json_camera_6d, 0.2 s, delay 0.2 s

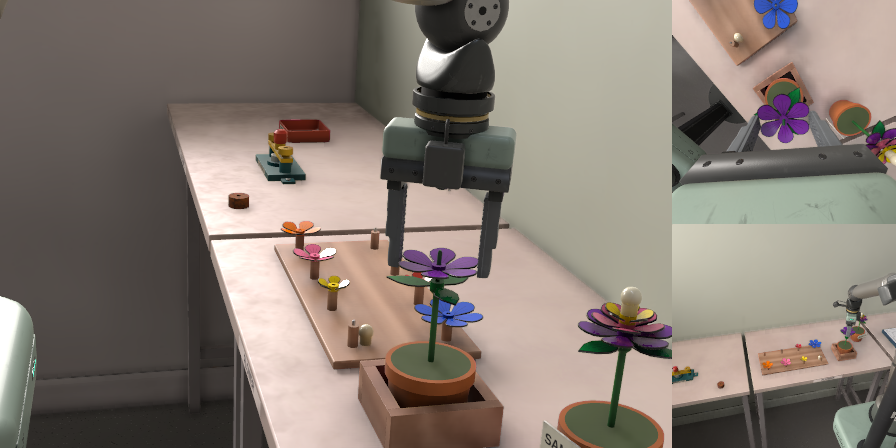R 94 30 834, -5 95 32, 97 11 -20, 70. Camera 1312, 4 -95 -32
{"arm": {"position": [0.094, 0.030, 0.834], "rotation": [0.224, -0.303, 0.927, 0.974, 0.115, -0.198], "gripper": 0.070}}

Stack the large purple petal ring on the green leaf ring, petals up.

{"arm": {"position": [0.094, 0.039, 0.837], "rotation": [0.224, -0.302, 0.927, 0.974, 0.114, -0.198], "gripper": 0.068}}
